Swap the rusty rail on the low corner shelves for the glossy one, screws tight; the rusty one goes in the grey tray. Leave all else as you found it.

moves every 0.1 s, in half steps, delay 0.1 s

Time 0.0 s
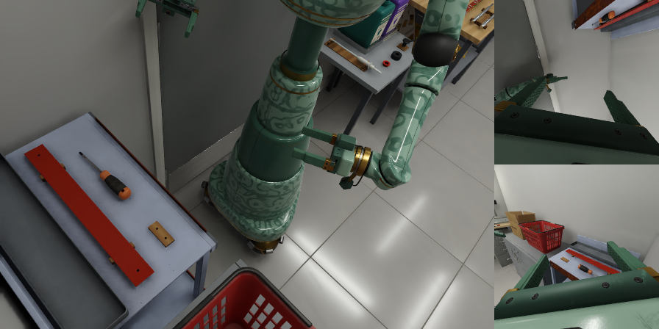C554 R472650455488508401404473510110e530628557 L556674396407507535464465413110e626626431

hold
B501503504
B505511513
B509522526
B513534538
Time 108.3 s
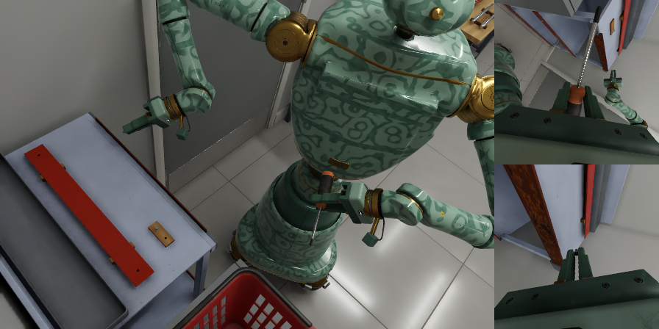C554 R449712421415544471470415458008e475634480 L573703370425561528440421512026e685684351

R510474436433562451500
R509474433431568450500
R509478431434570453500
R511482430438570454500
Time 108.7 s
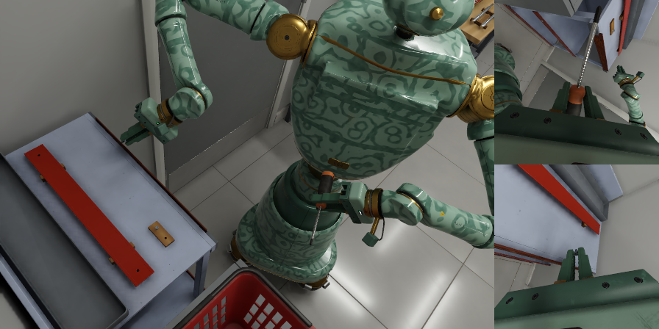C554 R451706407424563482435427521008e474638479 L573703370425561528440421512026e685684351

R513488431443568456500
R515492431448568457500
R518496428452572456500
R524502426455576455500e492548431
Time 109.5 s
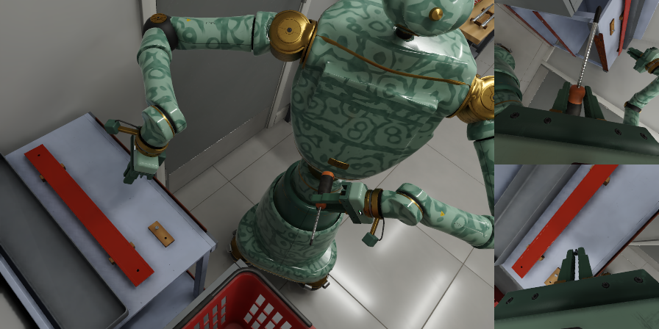C554 R459705377462592489491508599008e471659454 L573703370425561528440421512026e685684351

R574538418489580457500
R581542422497576461500
R579546435503562468500
R568544449505548476500
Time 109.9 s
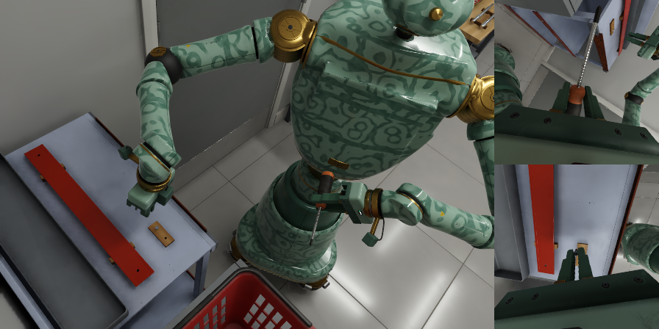C554 R474713360488599496550510586008e475666434 L573703370425561528440421512026e685684351

R541536471504528486500
R517522489501512496500
R504512501
hold
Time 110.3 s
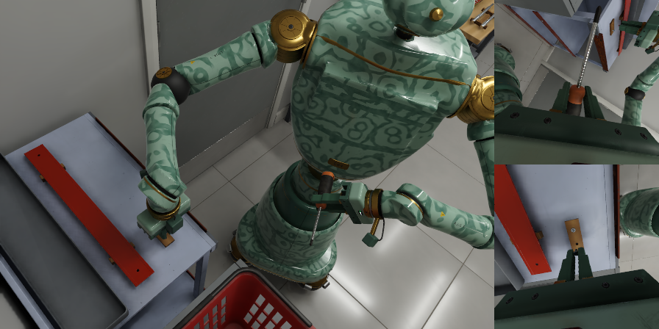C554 R483721352499600500569500572008e480670424 L573704370425561528440421512026e685684351

R501500502499500498500
hold
hold
R494504508
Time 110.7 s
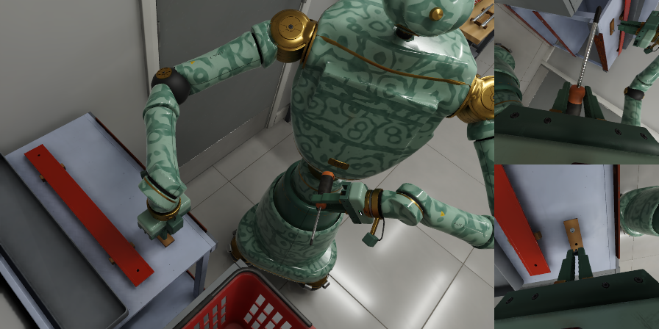C554 R484721352500600500570500572008e479670425 L573703370425561528440421512026e685684351

R491508513
R495512510
R501512502
R503510497
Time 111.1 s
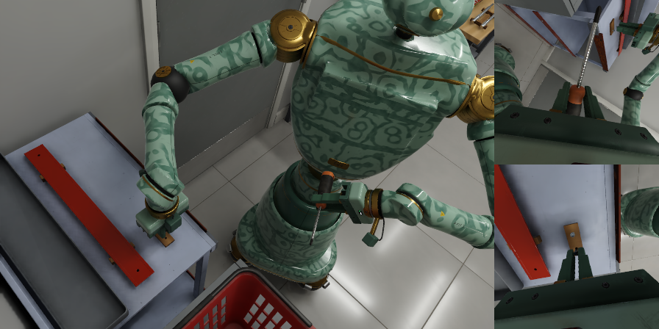C554 R482723354500600500569500572008e479671426 L573703370425561528440421512026e685684351

R503506497
R502504499
hold
hold
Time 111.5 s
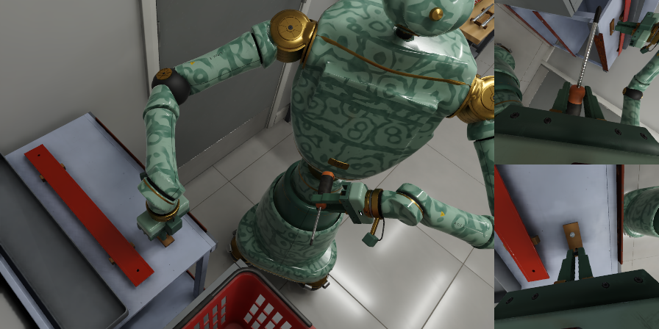C554 R483725353500600500570500572008e479671426 L573703370425561528440421512026e685684351

hold
R502502499
R501508498
R501508498
R501506498
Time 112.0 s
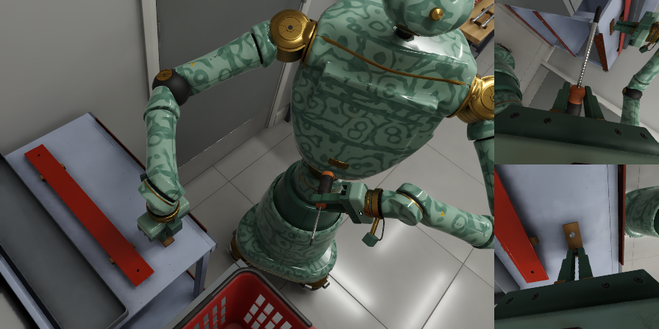C554 R483726353500600500569500572008e480672425 L573703370425561528440421512026e685684351

R502506499
R502508499
R502508499
R500506500
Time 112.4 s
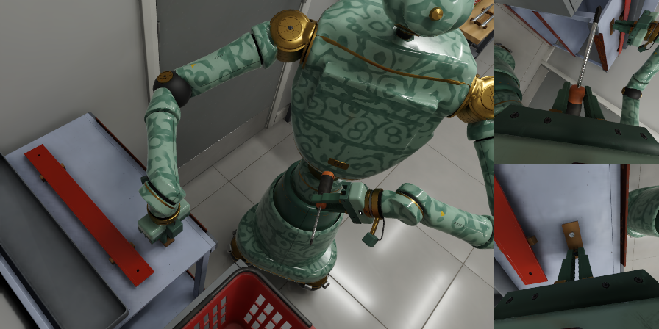C554 R483728353500600500569500572008e480673425 L573703370425561528440421512026e685684351

R500504500
hold
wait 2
R501500502500500500510
hold
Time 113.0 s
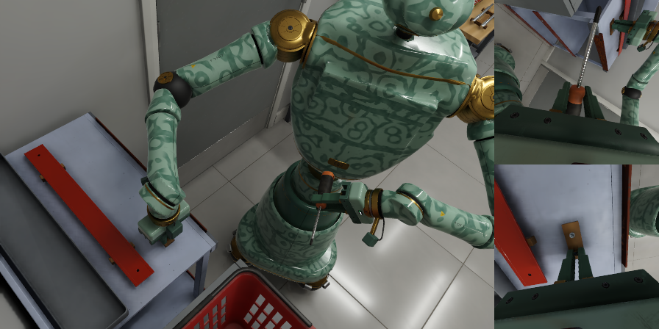C554 R483728353500600500569500572008e481673425 L573703370425561528440421512026e685684351

hold
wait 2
R500498500
R500496500
R500490500
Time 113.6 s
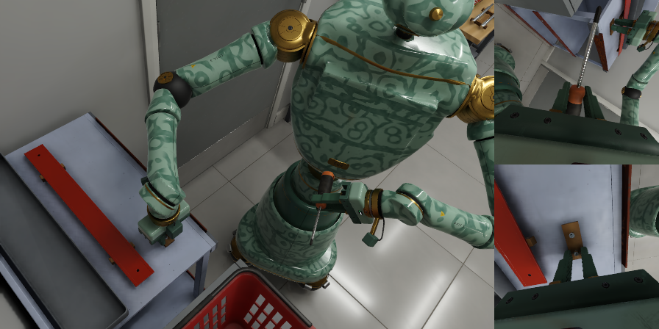C554 R483728353500600500570500572018e481673425 L573703370425561528440421512026e685684351

R501482502
R496470507
R489462520498500499503
R474464547497496497500
